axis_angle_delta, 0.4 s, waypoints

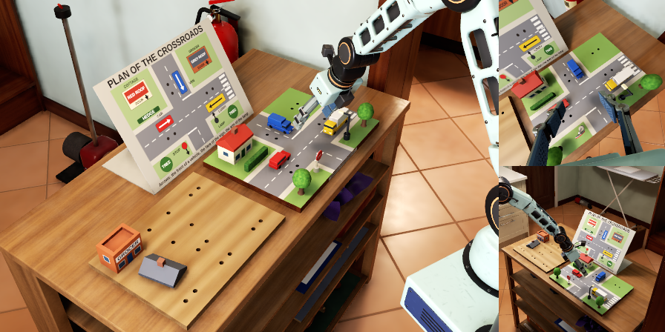R 629 -6 141, 47 2 -88, 6 -100 1, 79. Camera -303 675 985, 66 -35 -66, -48 -88 -2

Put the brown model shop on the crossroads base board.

position: -1.8 12.3 0.0; rotation: 0.05 -0.07 1.00 5.2; gripper: 8.6
